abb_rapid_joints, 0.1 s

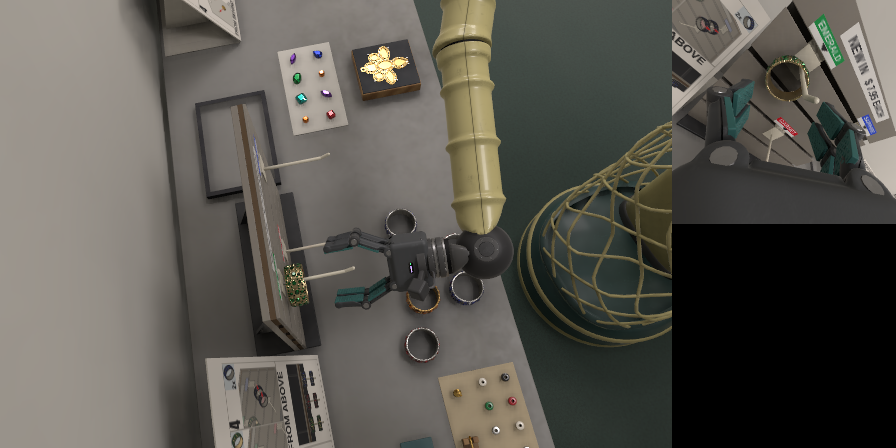R joints 80 32 82 99 -2 86 66, 936 -118 243, 93 -33 -16, -18 -80 57, 81. Torso joints 780. Base. Camera 994 88 1063, -10 -32 -94, -91 41 -4
MoveAbsJ [79.6,32.1,81.5,99.3,-2.3,86.4,66.2], vmax, fine, tool0;
g_MoveTo 81.2;
Set_torso [780.4];
Set_base [0.0,0.0,0.0];

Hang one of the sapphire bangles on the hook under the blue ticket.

MoveAbsJ [79.3,32.2,84.6,104.4,6.8,93.7,63.1], vmax, fine, tool0;
